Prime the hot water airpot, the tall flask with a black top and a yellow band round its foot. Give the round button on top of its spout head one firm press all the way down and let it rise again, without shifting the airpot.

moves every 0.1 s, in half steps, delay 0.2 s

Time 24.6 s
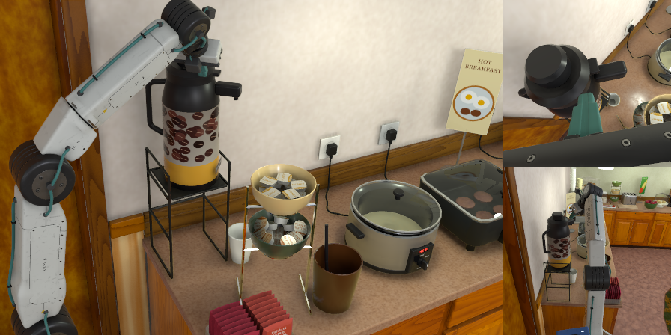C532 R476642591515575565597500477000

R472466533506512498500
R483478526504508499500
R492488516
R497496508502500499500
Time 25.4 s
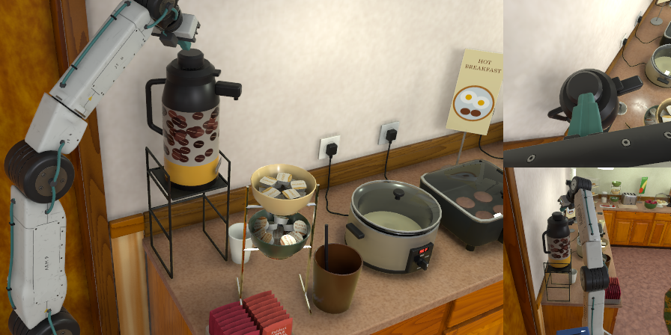C532 R469633599523571567595500468000

R503500512
R503500523500502500500
R502500527
R506502530502502499500
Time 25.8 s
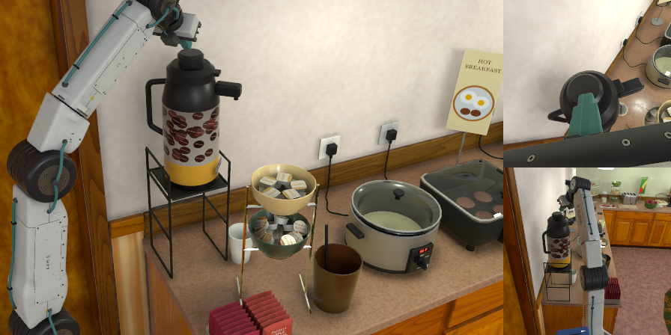C532 R469633601523570567594500467000

R505502528502502499500
R502508525502502499500
R502516521
R501520508
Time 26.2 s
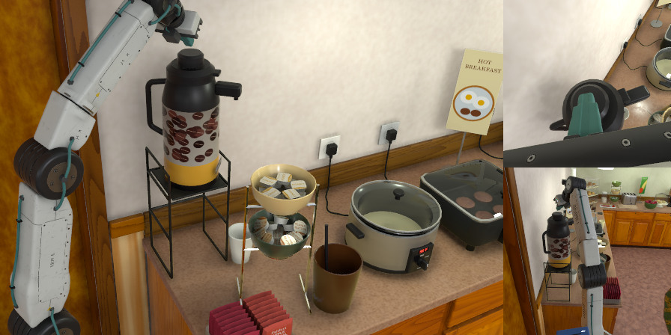C532 R470634608525570567594500466000

R501528504
R500530500
R501530502
R502536506
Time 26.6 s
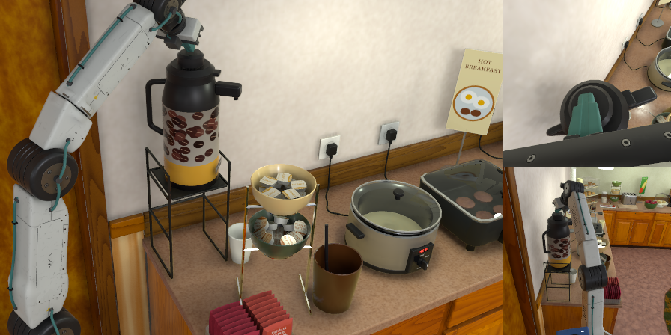C532 R470639609525569568594499466000

R503542507
R506546509
R506550510
R509550511
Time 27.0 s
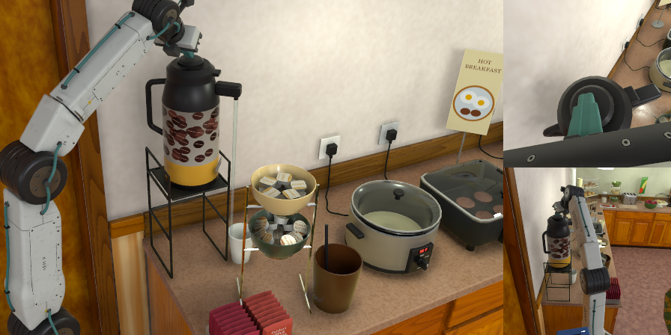C532 R470643609526568569594499466000

R509548511
R510548513
hold
hold
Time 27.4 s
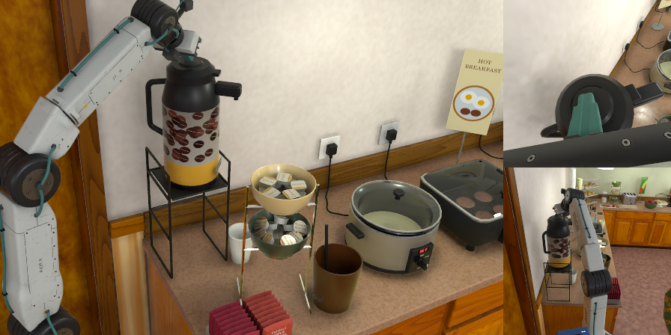C532 R469644609526566570594499466000

R509538511
R508526510490502506500
R507506508
R506488504
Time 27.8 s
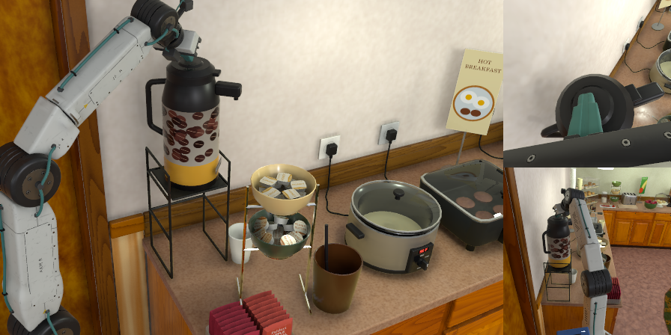C532 R470644609526567570594499465000

R505478502
R503470501
R502466499
R497464493498498501500
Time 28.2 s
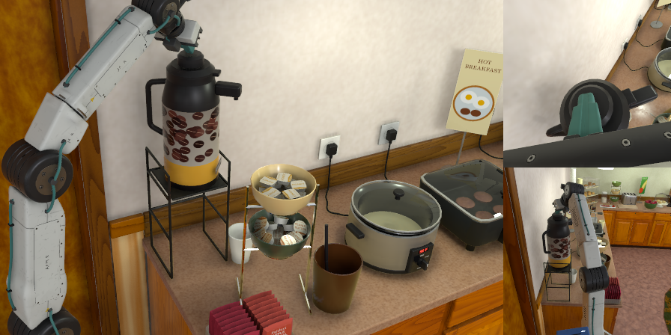C532 R470637609525569568594500465000

R494474479
R495490465
R498504451498496501500
R504516445496492501500
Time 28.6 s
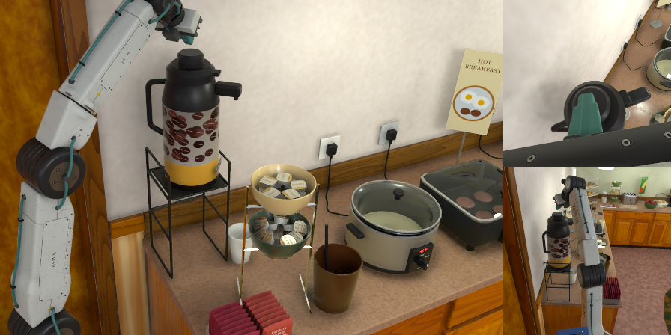C532 R469632604525570567594500466000

R521532444493488503500
R537548448490484502500
R553566459488480503500
R558572468488476503500
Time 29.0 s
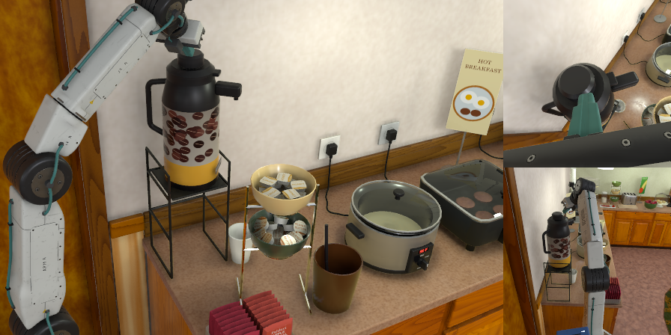C532 R474639593518573566597500474000

R564582483486476503500
R561586490486476502500
R556588499487476499500
R554588506487476499500
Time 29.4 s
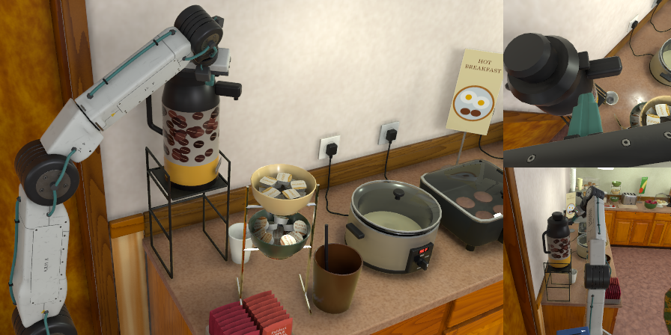C532 R487656588505579561600500492000

R552590511487476501500
R554592515487476499500
R551590518486476497500
R548590522486476497500
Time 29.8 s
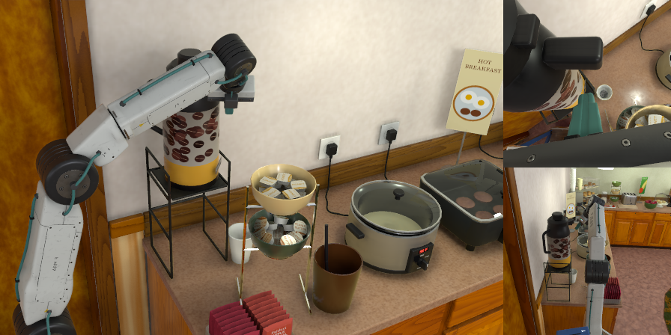C532 R499676590494585553599500511000

R546590522486474497500
R542592524485474495500
R535596527483474496500
R526598528483472494540
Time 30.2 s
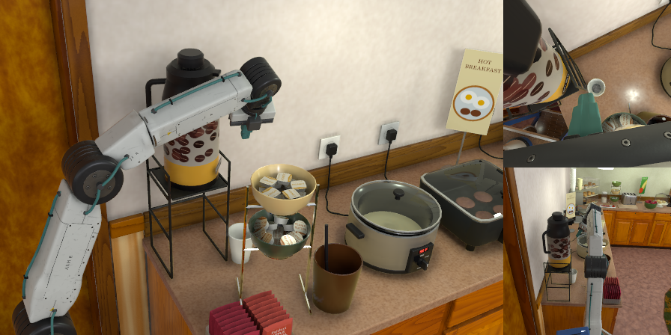C532 R509697595487590541595500531000

R521600526484472492540
R512598523483472490540
R506602519483470490540
R502604516485470491540
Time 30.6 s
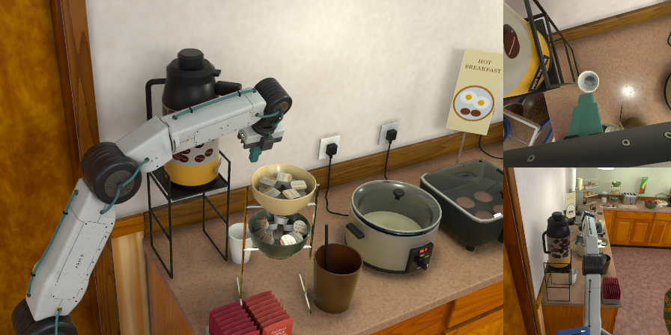C532 R514719601485596526586500550002

R500604511490472491540
R497604510490472491540
R494604507493474492528
R491604506496476495500
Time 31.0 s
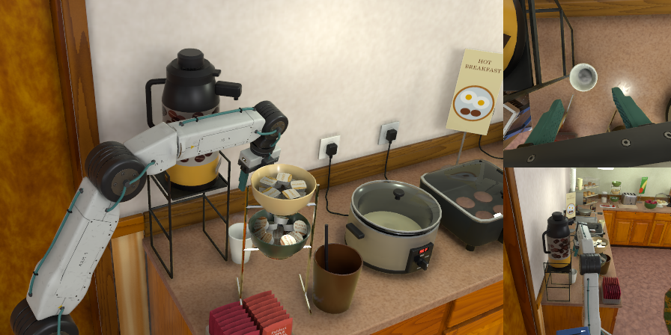C532 R514742604487598513573500569082

R488596503499478498500
R486590503501482502500
R487576501503486503500
R491562499504490505500
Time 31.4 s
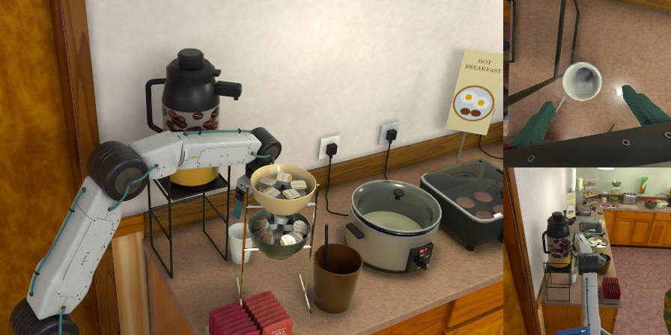C532 R511764605487599510560500580099

R492542497503494503500
R495528498501496504500
R497512499
hold
